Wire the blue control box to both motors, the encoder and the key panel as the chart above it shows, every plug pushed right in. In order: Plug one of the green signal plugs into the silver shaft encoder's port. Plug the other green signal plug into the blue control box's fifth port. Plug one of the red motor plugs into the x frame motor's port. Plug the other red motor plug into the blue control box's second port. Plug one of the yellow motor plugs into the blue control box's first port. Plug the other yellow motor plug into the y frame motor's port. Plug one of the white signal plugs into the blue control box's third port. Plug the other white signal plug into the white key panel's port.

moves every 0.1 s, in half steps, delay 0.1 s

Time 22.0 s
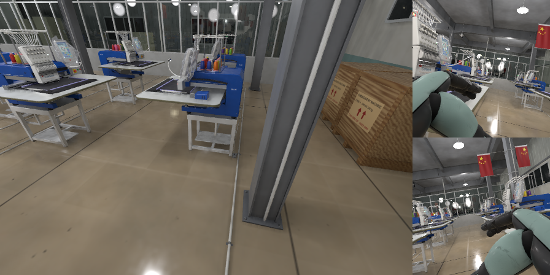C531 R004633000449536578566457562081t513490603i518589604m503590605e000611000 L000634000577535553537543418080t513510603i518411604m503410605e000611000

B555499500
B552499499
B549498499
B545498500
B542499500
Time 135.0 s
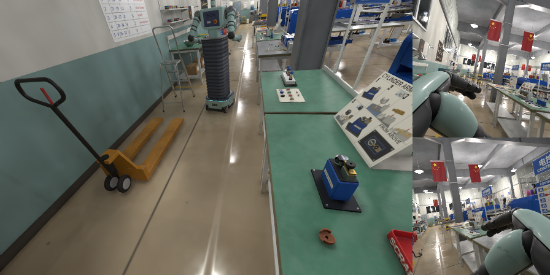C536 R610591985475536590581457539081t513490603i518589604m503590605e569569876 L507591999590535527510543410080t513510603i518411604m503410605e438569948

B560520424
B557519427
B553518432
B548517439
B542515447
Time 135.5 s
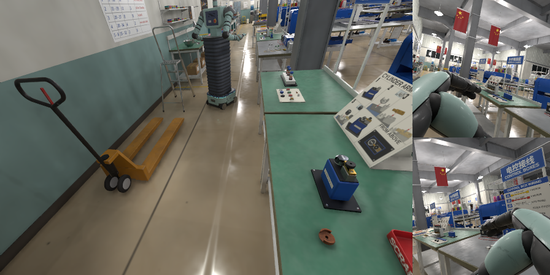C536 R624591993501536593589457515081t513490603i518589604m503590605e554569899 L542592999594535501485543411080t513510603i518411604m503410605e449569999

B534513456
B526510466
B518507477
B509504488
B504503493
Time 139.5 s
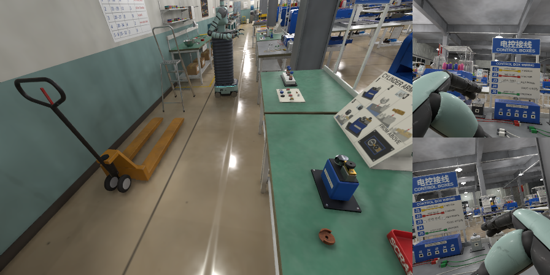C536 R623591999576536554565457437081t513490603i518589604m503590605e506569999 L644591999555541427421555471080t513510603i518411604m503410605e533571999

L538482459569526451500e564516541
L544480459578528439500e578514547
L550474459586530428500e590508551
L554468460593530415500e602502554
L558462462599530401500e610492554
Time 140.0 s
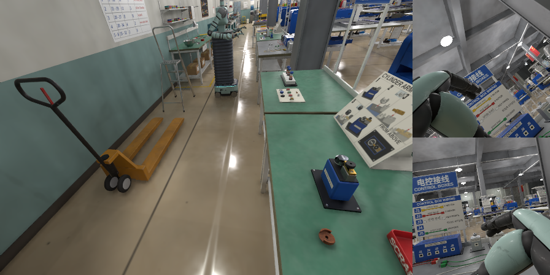C536 R623591999576536554565457437081t513490603i518589604m503590605e506569999 L653587999563554444454584529080t513510603i518411604m503410605e552575999

L564456465603530388500e620482552
L566444470603530377500e624468551
L566434476602530370500e624454548
L565426480603530363500e623440544
L562418483601532357500e617426538
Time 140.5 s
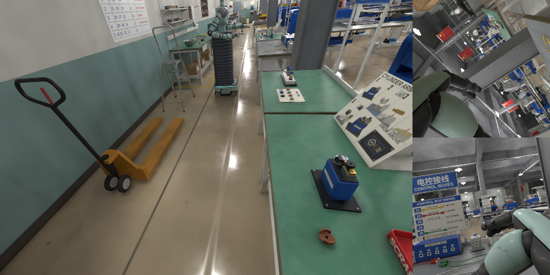C536 R623591999576536554565457437081t513490603i518589604m503590605e506569999 L671574999591514461536519591080t513510603i518411604m503410605e584568999

L557412486598534354500e606416533
L552410493598534354500e593406528
L547412501595534357500e579400526
L542412509593534364500
L541414516592532371500
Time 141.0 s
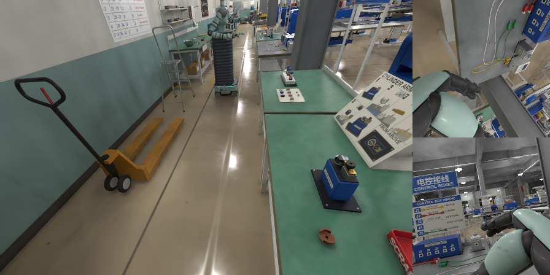C536 R624591999576536554565457437081t513490603i518589604m503590605e506569999 L685550999546464419495408539080t513510603i518411604m503410605e612545999

L538416524589530380500
L537420531585528390500
L534422537581524403500
L530424541575518414500
L527430541568514427500
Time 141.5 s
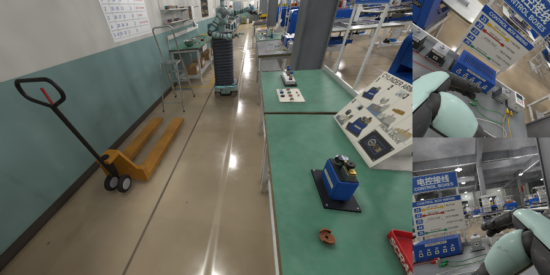C536 R624591999576536554565457437081t513490603i518589604m503590605e506569999 L696528999503529404405470488080t513510603i518411604m503410605e621518999

L523436540559510441500
L518444535550506451500
L514456528538504462500
L508466520527504476500
L504480510516502487500
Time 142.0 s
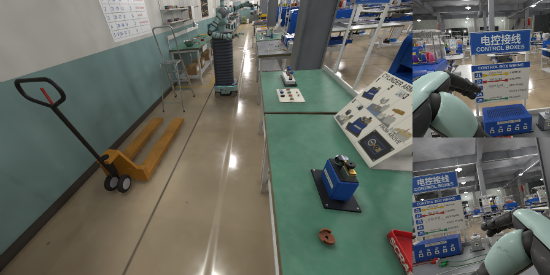C536 R623591999576536554565457437081t513490603i518589604m503590605e506569999 L703513999523568430404529497080t513510603i518411604m503410605e619504999

hold
hold
L499498499
hold
hold
R501498501496498499500
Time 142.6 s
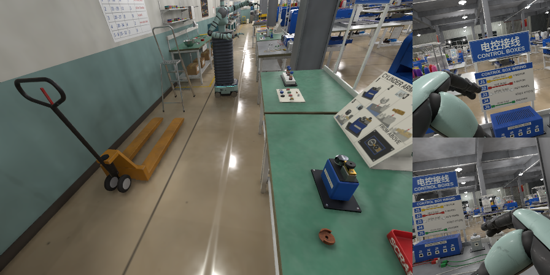C536 R624591999576536554565457437081t513490603i518589604m503590605e506569999 L703511999526571435406534500080t513510603i518411604m503410605e618502999

R508496506486494497500
R518492510473490493500
R528488517458484489500
R537486523442478484500e534514452
R542484526428476479500e542514441
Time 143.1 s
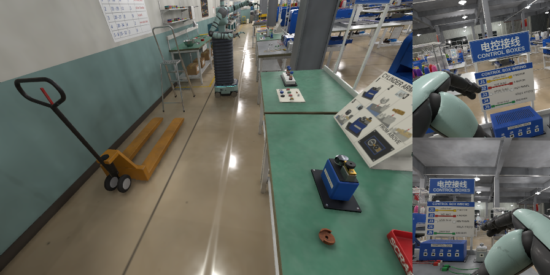C536 R628590999574544551566438458081t513490603i518589604m503590605e510571999 L703511999526571435406534499080t513510603i518411604m503410605e618502999

R548480526415474472500e554514435
R554476526404470463500e564512428
R558472524391470453500e576506421
R562466520380470442500e585498418
R564458516373470432500e593490415
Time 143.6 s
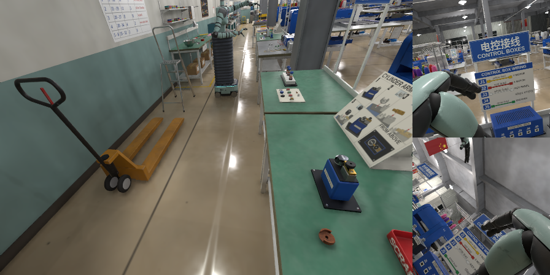C536 R642585999580553528544417533081t513490603i518589604m503590605e526574999 L703511999526571435406534499080t513510603i518411604m503410605e618502999

R566450510367470423500e601478414
R568440506362470412500e606464414
R568430503360468402500e606448417
R562422500360468397500e603434425
R558416496360468394500e596422432
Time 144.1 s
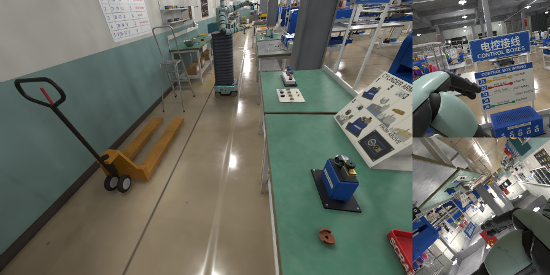C536 R663567999598491518484521596081t513490603i518589604m503590605e553567982 L704512999526571435406534499080t513510603i518411604m503410605e618502999

R551412492362466392500e589412439
R545412489364464392500e576404446
R540414483367464395500
R534414475370466401500
R530416468377468408500
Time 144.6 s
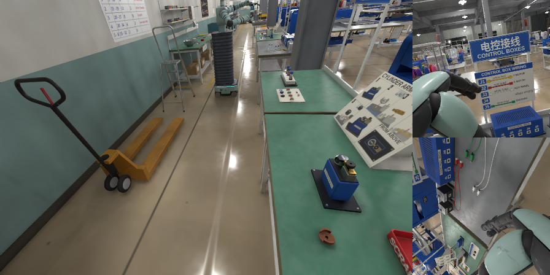C536 R674546999558469576531594515081t513490603i518589604m503590605e576543966 L704511999526571435406534499080t513510603i518411604m503410605e618502999

R524418462383470416500
R521420456388474428500
R517424452397480436500
R516426451407484446500
R511432452418488455500
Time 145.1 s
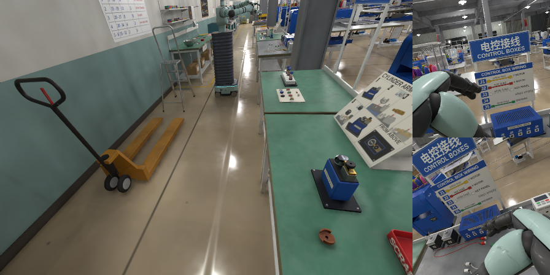C536 R682525999533541585590515458081t513490603i518589604m503590605e582516960 L703511999526571435406534499080t513510603i518411604m503410605e618502999

R507440456431490465500
R503448463443494472500
R500458472458496480500
R499472482473498487500
R499486490487500493500
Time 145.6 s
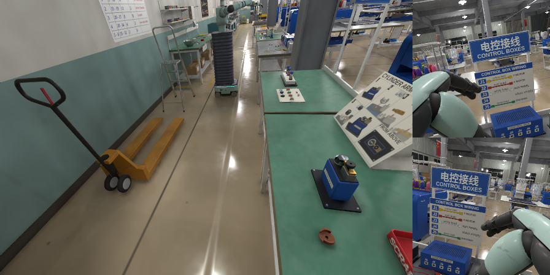C536 R684512999544570556590468470081t513490603i518589604m503590605e580503960 L703511999526571435406534500080t513510603i518411604m503410605e618502999

R497494497
hold
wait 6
R497500500 L497500500
R497506500e501516499 L497506500e501512499
R497516500e503526500 L497514500e503524500
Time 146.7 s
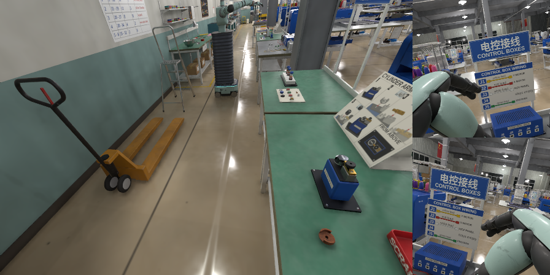C536 R684512999545571554589466471081t513490603i518589604m503590605e579502960 L703512999526571435406534500080t513510603i518411604m503410605e618502999

R497526500e503534500 L499526501e503534500
R497532500e503538500 L499532501e503538500
R497544500e501544499 L497542500e503544500
R499542501e501540499 L499542499e503542500
R499540501e503540500 L499542501e503542500
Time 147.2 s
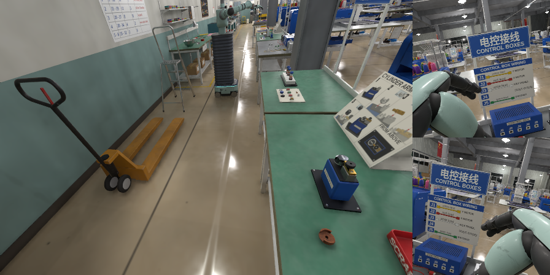C536 R684521999545571554589466471081t513490603i518589604m503590605e579511959 L704521999526571435406534500080t513510603i518411604m503410605e618511999

R497542500e504546499 L499542501e503544500
R497538500e504544499 L497538500e503542500
R497536500e504540499 L497536500e503542500
R497538500e504542499 L497538500e504544501
R499532501e504536499 L497532500e504538499
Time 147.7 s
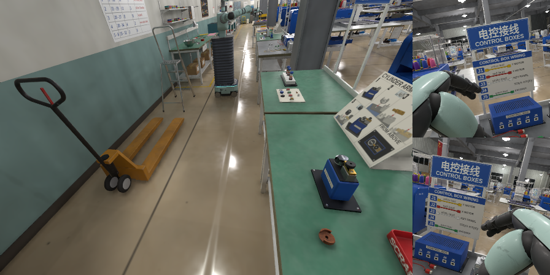C536 R684533999545571554589466471081t513490603i518589604m503590605e579523959 L704533999526571435406534499080t513510603i518411604m503410605e619523999

R499534501e504536499 L497534500e503534500
R497542500e504542499 L497540500e504540501
R497538500e504540499 L499538501e506540500
R497530500e504534499 L500530500e504534501
R497528500e504530499 L497528500e504530499
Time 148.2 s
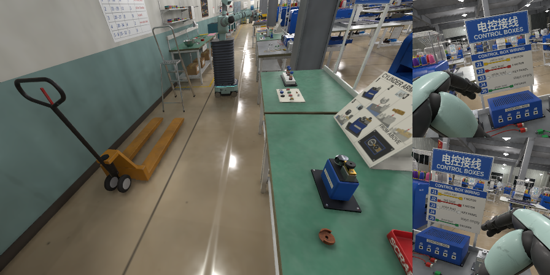C536 R684544999545571554589466471081t513490603i518589604m503590605e580533958 L704544999526571435406534499080t513510603i518411604m503410605e619533999

R497530500e504530499 L497530500e503530500
R499538501e506538497 L497538500e504538501
R499534501500500503500e506536497 L497534500e503536500
R497534500e504536499 L499536501e504536501
R497540500e503540497 L499540501e504540501
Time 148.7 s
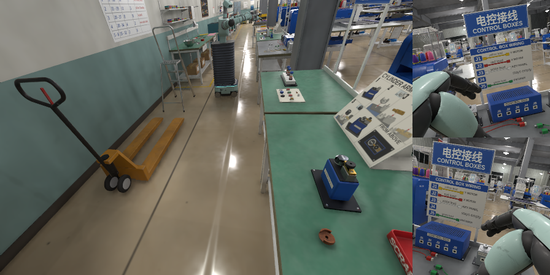C536 R684554999545572553589466471081t513490603i518589604m503590605e580542958 L704554999526571435406534499080t513510603i518411604m503410605e620542999

R497542500e503540497 L497540500e504540501
R497536500e503538497 L497536500e501536501
R496536501e503536497 L494536500e503534500
R496536501e501536499 L494534500e503534500
R497528500500500497500e501532499 L496528501e503532500
